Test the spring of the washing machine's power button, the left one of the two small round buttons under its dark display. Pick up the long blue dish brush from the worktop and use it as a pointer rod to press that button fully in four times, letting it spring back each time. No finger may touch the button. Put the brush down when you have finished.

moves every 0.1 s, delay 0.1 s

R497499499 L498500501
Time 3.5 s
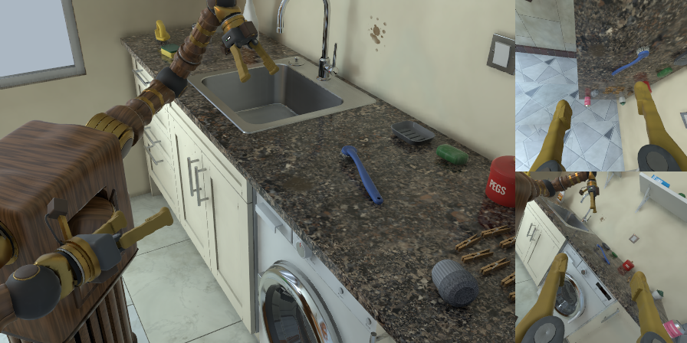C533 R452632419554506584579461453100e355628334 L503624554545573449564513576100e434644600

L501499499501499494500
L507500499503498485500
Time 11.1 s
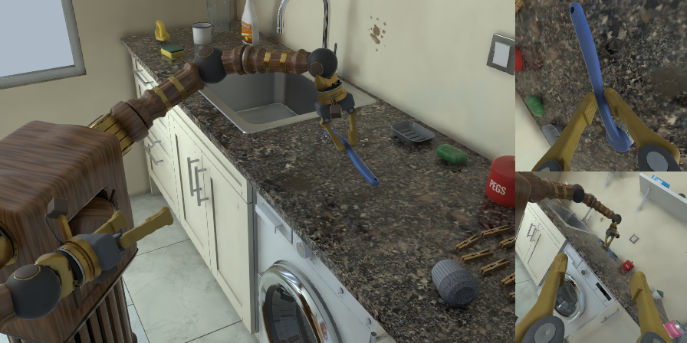C533 R452632419554506584579461453100e355627335 L552661523532594487408527471014e465617568

L453500451494478503500e503490489
L453501451494478503500e505489484
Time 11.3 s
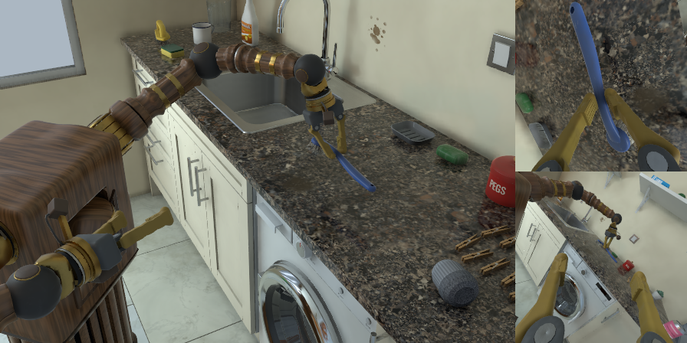C533 R452632419554506584579461453100e355627334 L544661514533594488413525458014e463615568

L453502450494478502500e506486479
L453503450495478502500e508484474
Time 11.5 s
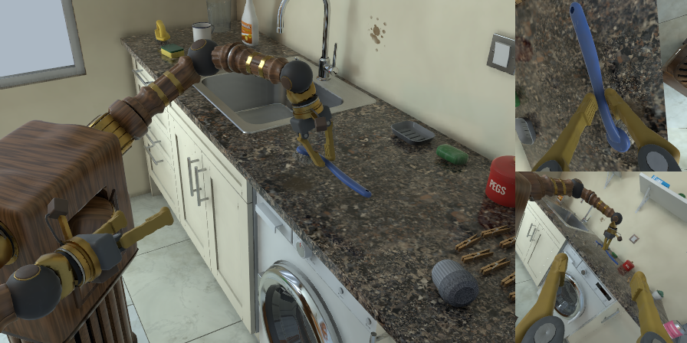C533 R452632419554506584579461453100e355627334 L538661507533594489417523449014e462614568

L453504450494478502500
L454506450494478502500
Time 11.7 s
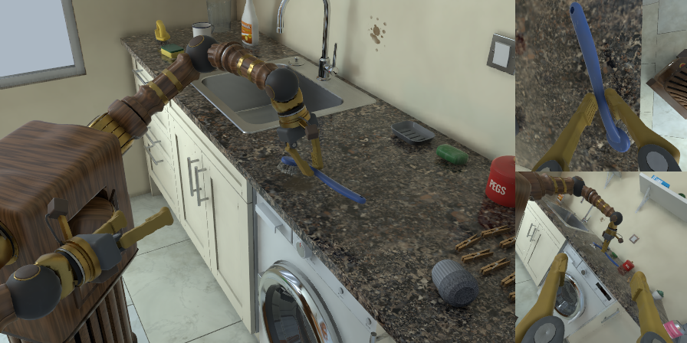C533 R452632419554506584579461453100e355627334 L528662496534594491427520434014e462609564

L454507450494478502500
L455508449494478502500e512483455
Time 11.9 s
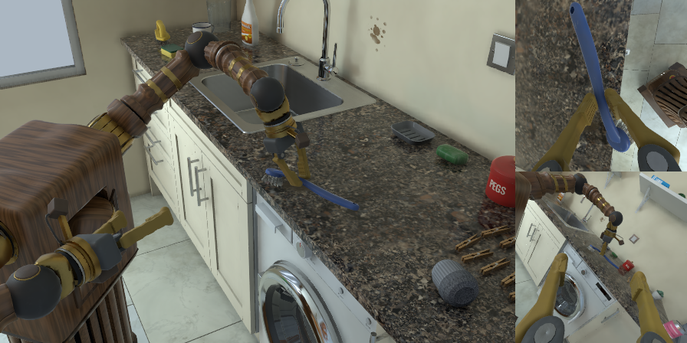C533 R452632419554506584579461453100e355627334 L520664487534594493437517424014e462605559

L455510449494478501500e512485451
L456513449494478501500e512487447
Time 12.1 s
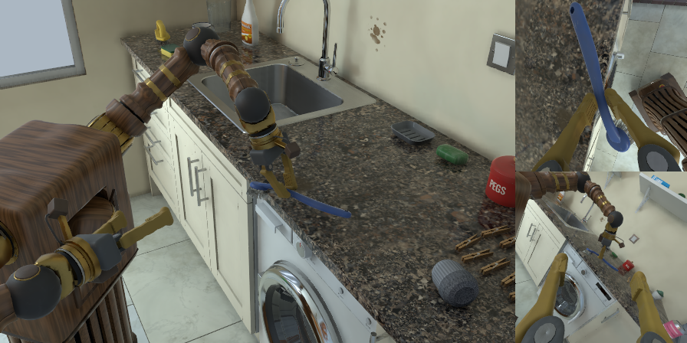C533 R452632419554506584579461452100e355627334 L512665478535594494448514416014e463601552

L457516450494478501500e510488443
L459519450493478501500e509491440
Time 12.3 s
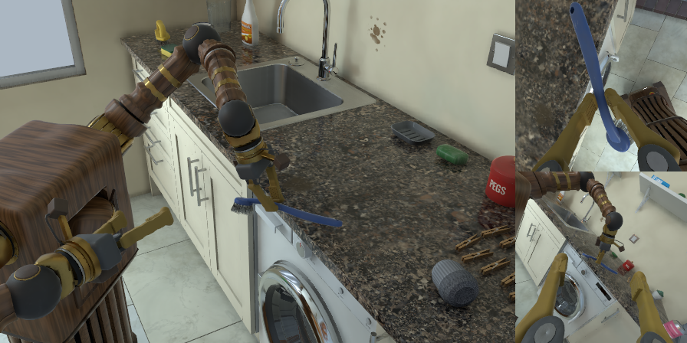C533 R452632419554506584579461452100e355627334 L505668469535594496460511409014e463597544

L461524451493478500500e509496437
L466532454493478500500e510503435
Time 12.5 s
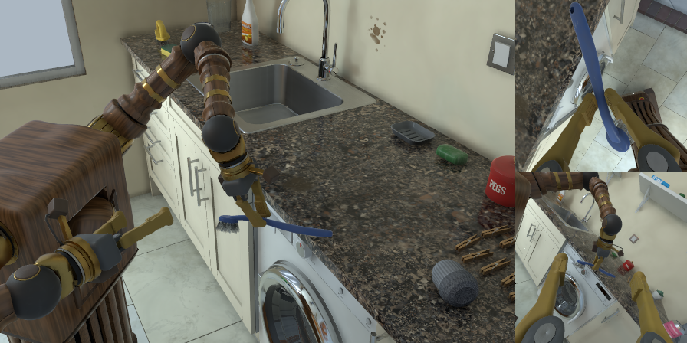C533 R452632419554506584579461452100e355627334 L500671463535594497470509405014e463596539

L473541458494478500500e512511435
L484550467493478500500e515521441
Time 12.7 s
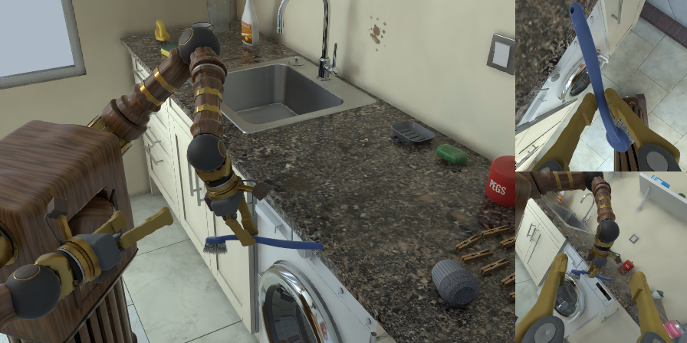C533 R452632419554506584579461452100e355627334 L493679453536593499486504401014e463595522

L495557476493478499500e518530448
L504562483493478499500e520537454
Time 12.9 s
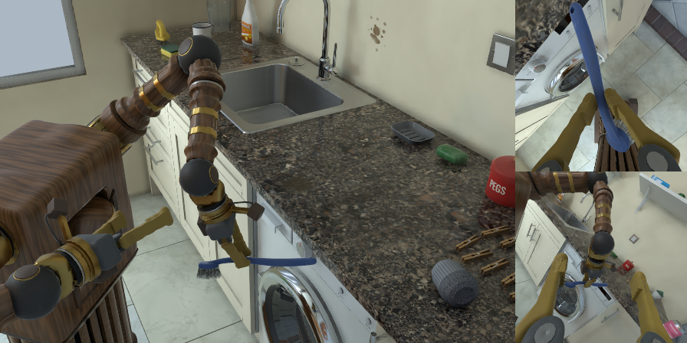C533 R452632419554506584579461452100e355627334 L491689448536593501500501400014e465598513

L508564487493478499500e520542457
L512564489493478498500e520547461
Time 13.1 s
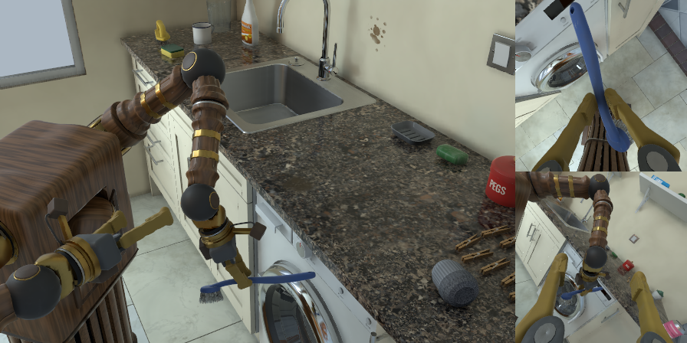C533 R452632419554506584579461452100e355627334 L492698446536593502510498401014e466600509

L514562491493479498500e518550465
L515554494494481498500e516548473
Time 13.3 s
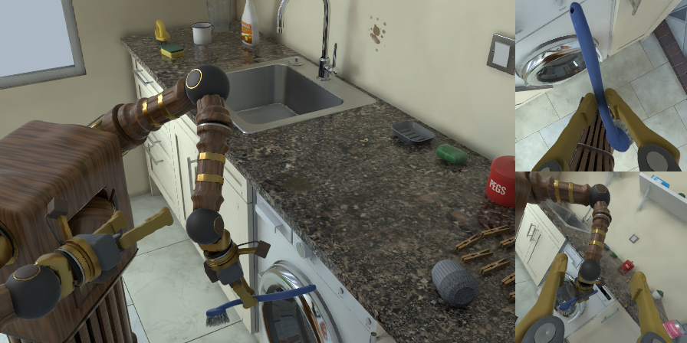C533 R452632419554506584579461452100e355627334 L495712443537593503527493404014e470610499

L515543497495485498500e514543481
L511527499497490498500
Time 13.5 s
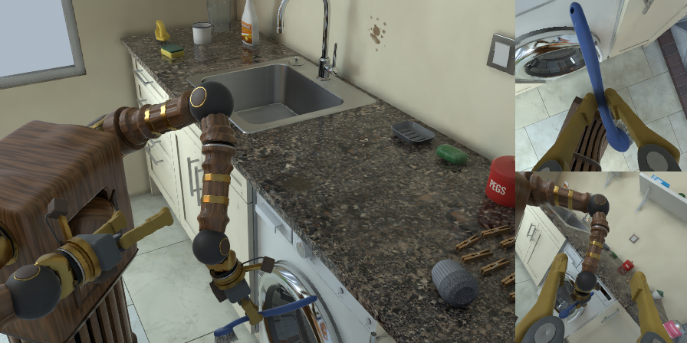C533 R452632419554506584579461452100e355627334 L497719442537593504535490407014e471614496

L507514501498494499500
R496499499
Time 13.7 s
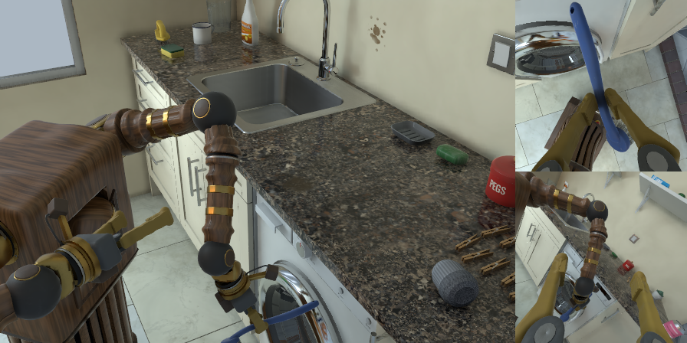C533 R452632419554506584579461452100e355627334 L500725442538592505541488409014e472619493

hold
hold
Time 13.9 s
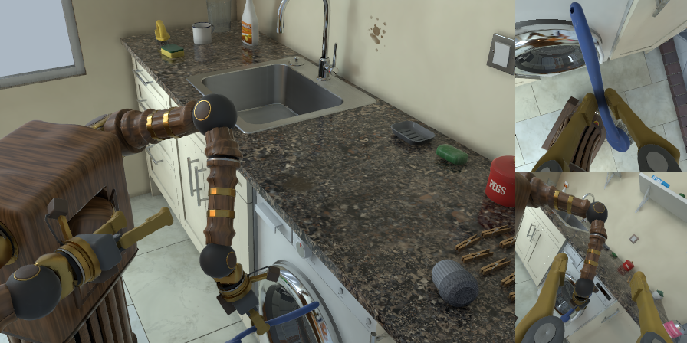C533 R452632419554506584579461452100e355627334 L500725442538592505541488410014e473619493

hold
L509498508
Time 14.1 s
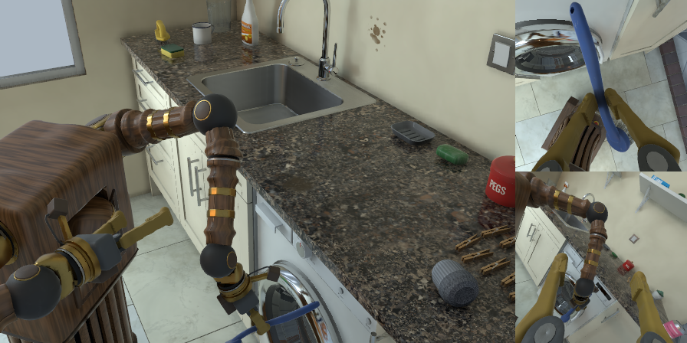C533 R452632419554506584579461453100e355627334 L500725442538592505541488410014e473619493

L520496516
L528495521
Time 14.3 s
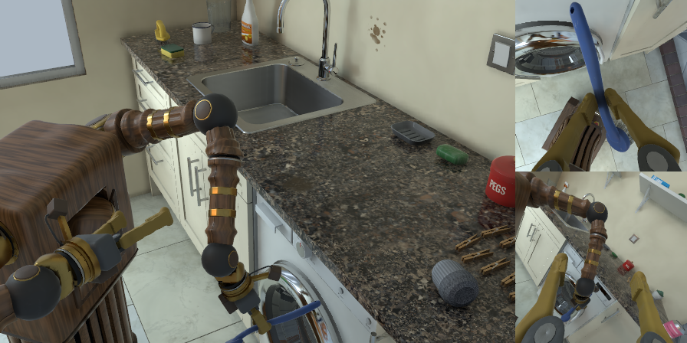C533 R452632419554506584579461452100e355627334 L502725443538592505541488410014e473619494

L529496520499501500500
L524497515
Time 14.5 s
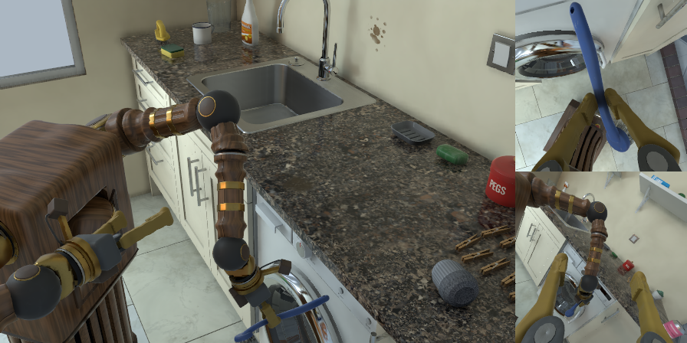C533 R452632419554506584579461452100e355627334 L509724447537593504541488410014e475619499

L518498512
L514499510500500499500
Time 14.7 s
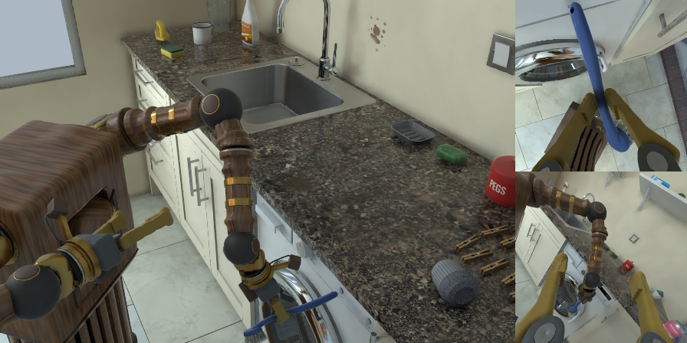C533 R452632419554506584579461452100e355627334 L513724449537593504541487409014e476619502

L512499508e508517506
L508499506
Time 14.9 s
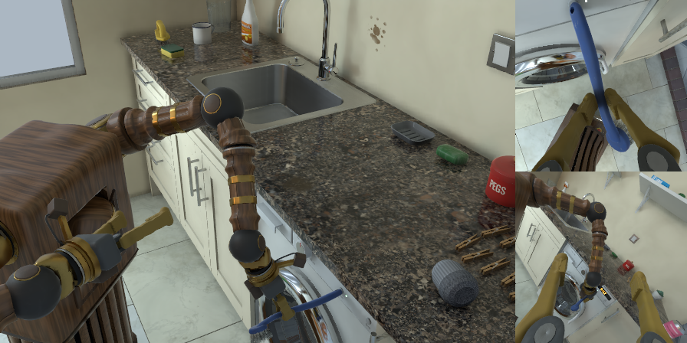C533 R452632419554506584579461452100e355627334 L514724450537593503540487409014e476620503

hold
hold
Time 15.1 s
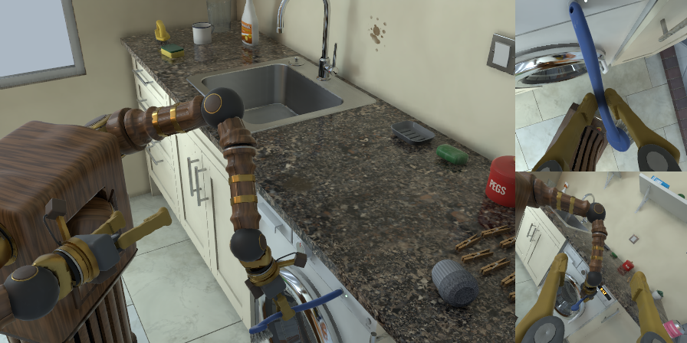C533 R452632419554506584579461452100e354628335 L514724450537593503540487409014e477620504

hold
L496500500
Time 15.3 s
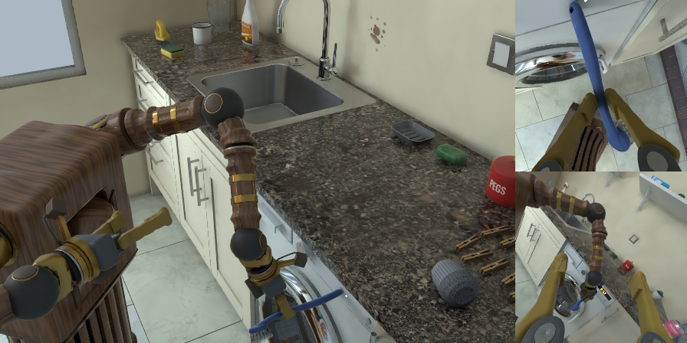C533 R452632419554506584579461452100e355628334 L514724450536593503540487409014e477620504

L488500495
L489501495
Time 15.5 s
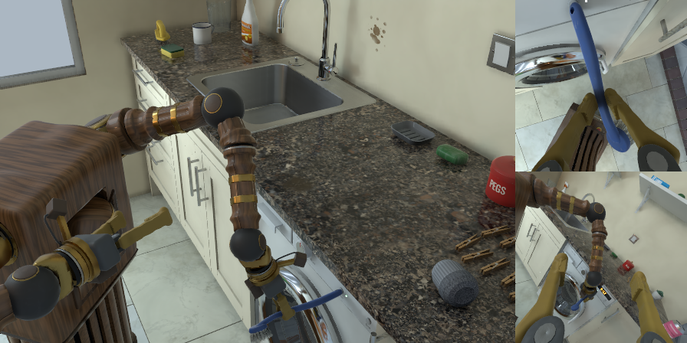C533 R452632419554506584579461452100e355628335 L513724450538593504540487409014e476620503

L496500499
L507499505
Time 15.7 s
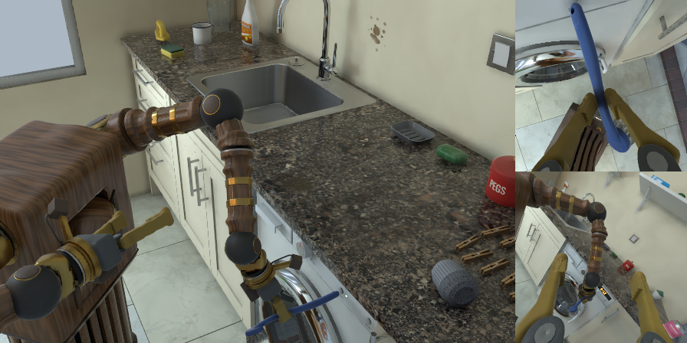C533 R452632419554506584579461452100e355628334 L512724449538592504540487409014e476620502

L511499508
L508499506
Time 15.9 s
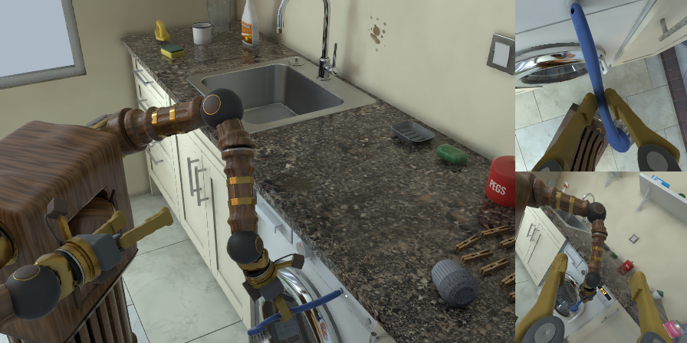C533 R452632419554506584579461453100e355628334 L514724450538593504540487409014e476620503

hold
hold
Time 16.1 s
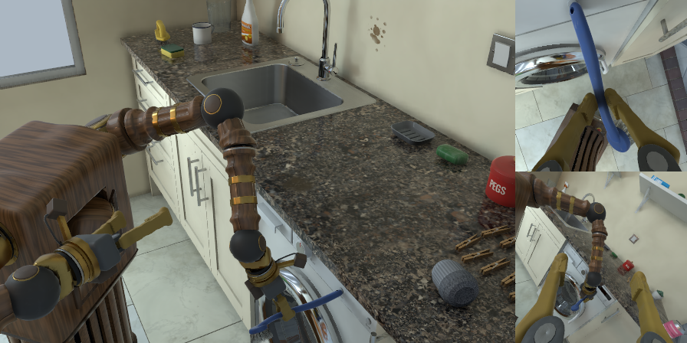C533 R452632419554506584579461452100e355628334 L514724450537593503540487409014e476620503

hold
L494499499
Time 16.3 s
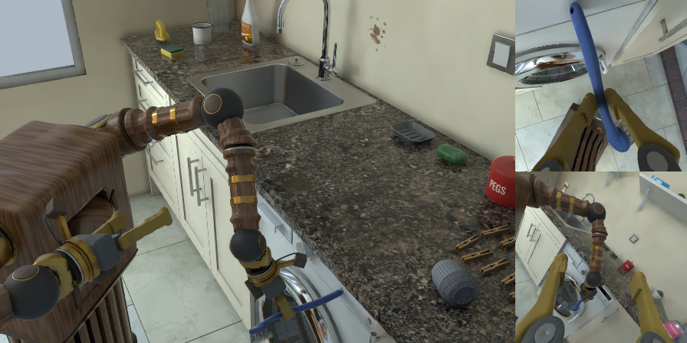C533 R452632419554506584579461452100e355628334 L514724450537593503540487409014e476620503

L487499496
L489499496
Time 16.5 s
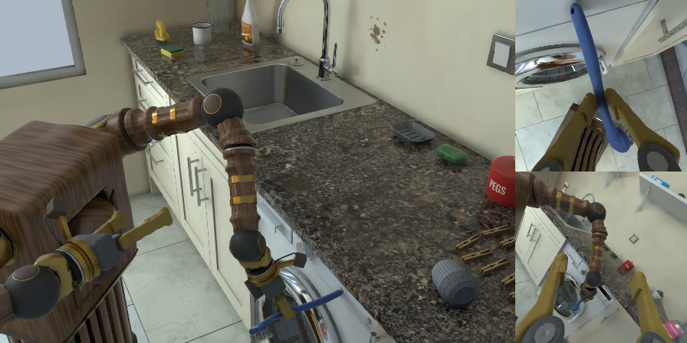C533 R452632419554506584579461453100e355628334 L513724450538592504541487409014e476619502

L497498500
L507498505
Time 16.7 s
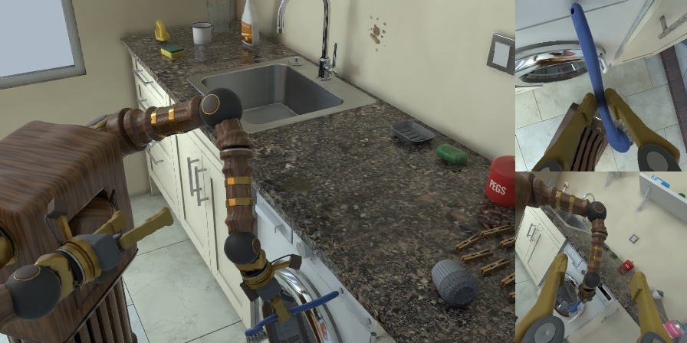C533 R452632419554506584579461452100e355628334 L512724449538592504540487409014e475619501

L511499508e509517507
L508499506
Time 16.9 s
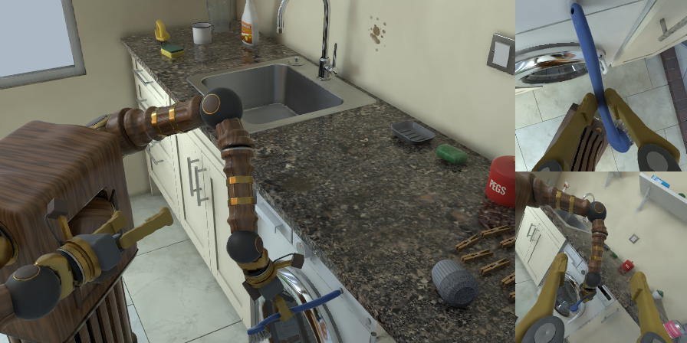C533 R452632419554506584579461453100e355628335 L514724450538592504541487409014e476619502

hold
hold
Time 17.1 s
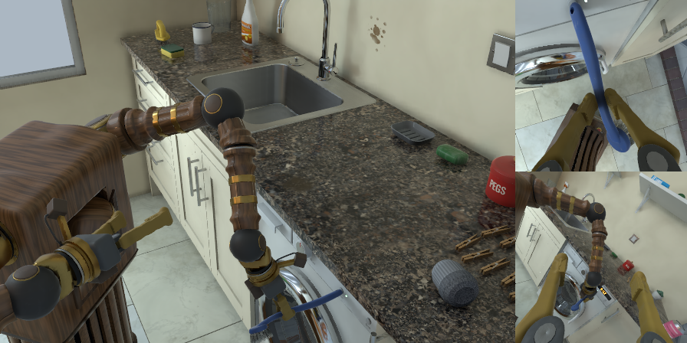C533 R452632419554506584579461452100e355628334 L514724450537593503540487409014e477620504

hold
L494500499
L487500495
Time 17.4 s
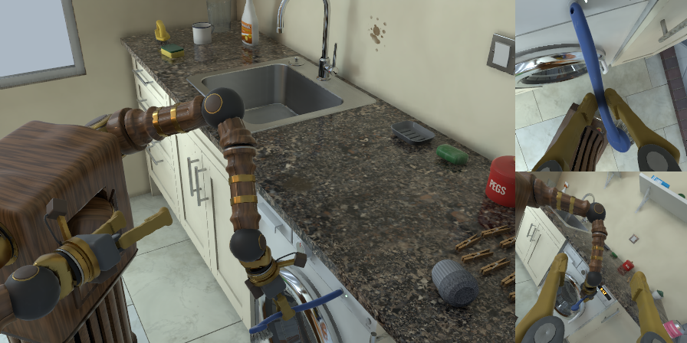C533 R452632419554506584579461452100e355628334 L514724450537593503540487409014e477620503

L489500496
L497499500
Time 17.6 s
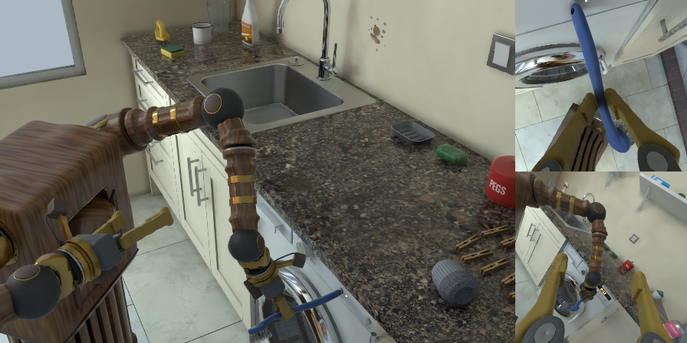C533 R452632419554506584579461453100e355628334 L513724450538592504541487410014e476620502

L507498506
L511499508
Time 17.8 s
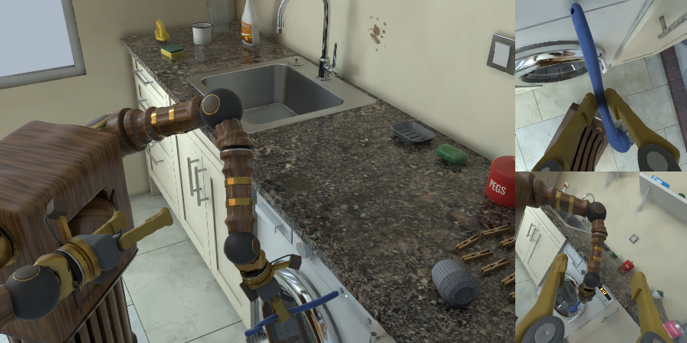C533 R452632419554506584579461452100e355628334 L512724449538592504540487409014e476620502

L508499506
hold
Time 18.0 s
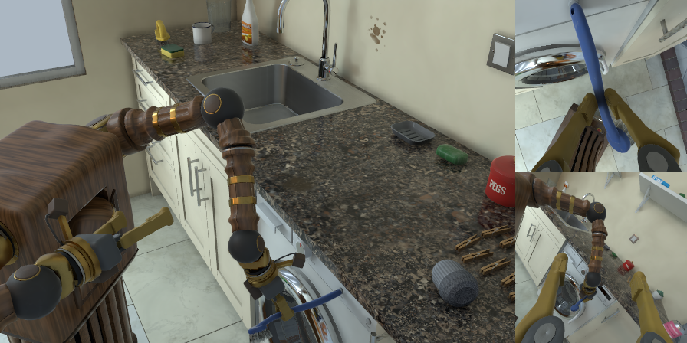C533 R452632419554506584579461452100e355628334 L514724450537593504540487409014e476620503

hold
hold
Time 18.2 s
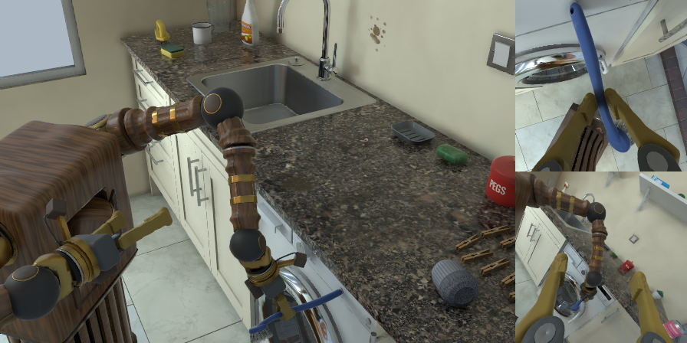C533 R452632419554506584579461452100e355628334 L514724450537593503540487409014e476620503

L492499498
L479499491
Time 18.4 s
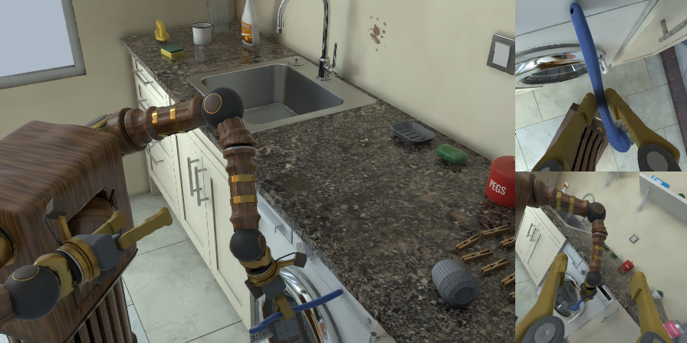C533 R452632419554506584579461452100e355628334 L514724450537593503540487409014e476620503

L461497482501501500500e495504479
L451490478501503500500e493500478
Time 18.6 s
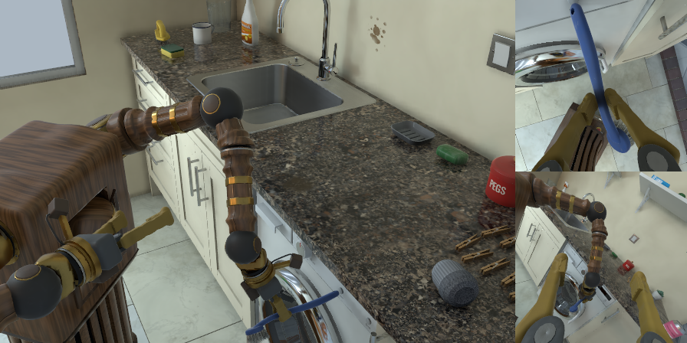C533 R452632419554506584579461453100e355628335 L511724449538592504541487410014e476619502

L453474484503509500500e491489490
L462458494504515501500
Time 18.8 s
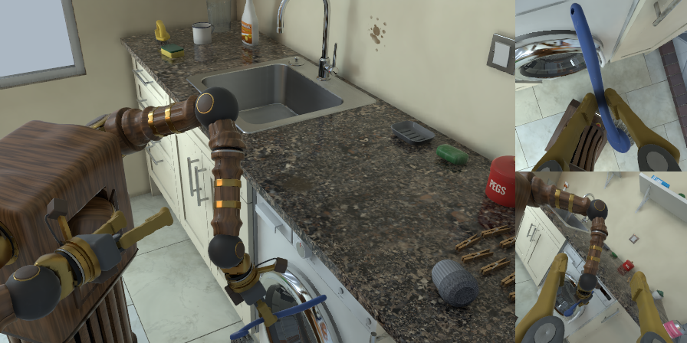C533 R452632419554506584579461453100e355627334 L500720444538592504537488408014e472615497

L472444503506520501500
L479438508506521501500e491470527
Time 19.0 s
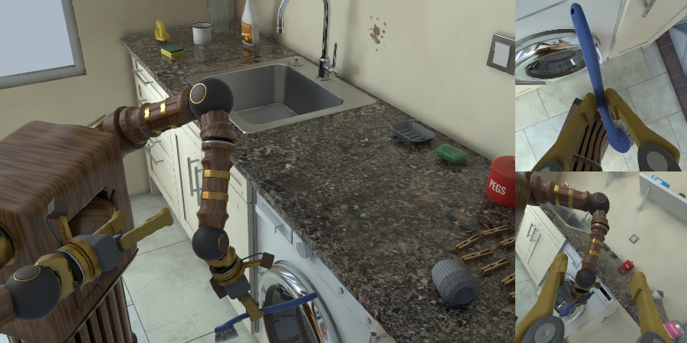C533 R452632419554506584579461453100e355628334 L495711444538592502526491404014e469608500

L484436510507521501500e492474532
L487436512507521501500e493478535
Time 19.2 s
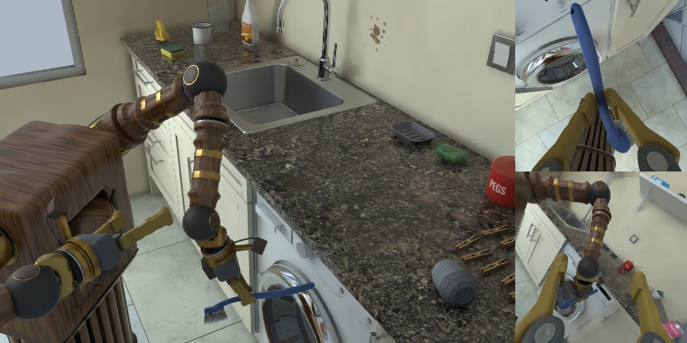C533 R452632419554506584579461453100e355627334 L492700445538592500513495401014e466601506

L491437515507522501500e494482538
L496438519506522501500e495486541
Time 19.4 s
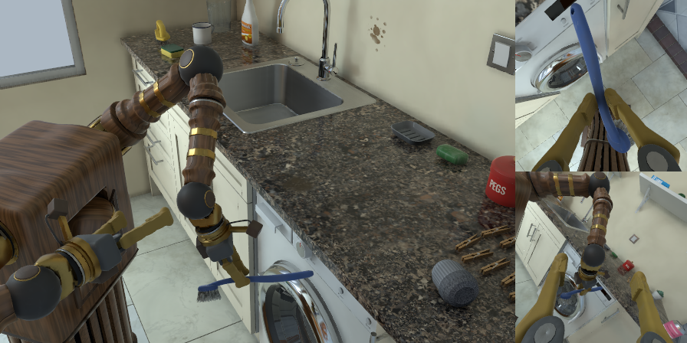C533 R452632419554506584579461453100e355627334 L490689448538593499499500400014e464596513

L506444527506522500500e498494546
L516451535506521500500e501501550
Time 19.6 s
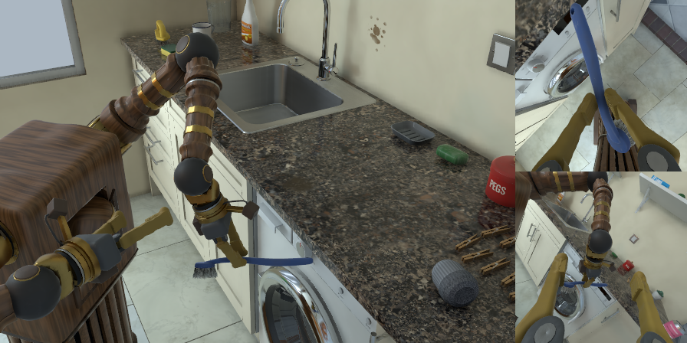C533 R452632419554506584579461453100e355627334 L491679452537593497486503401014e462593522

L525460542506521500500e505509551
L531468546507521499500e506515550
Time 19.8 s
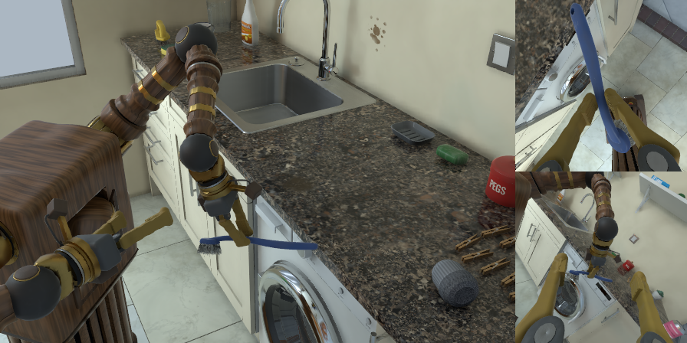C533 R452632419554506584579461453100e355627334 L495671459537593496473506404014e461593532

L535475548507521499500e507520546
L537480549507521499500e506522542
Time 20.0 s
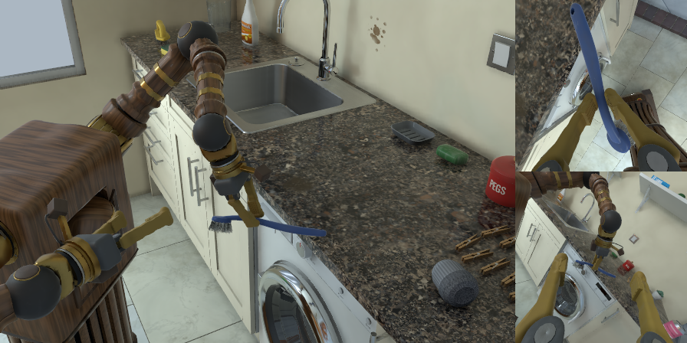C533 R452632419554506584579461453100e355627334 L499667465537593495463509407014e461594538

L538484550506521499500e506523537
L538487549506521498500e506524533
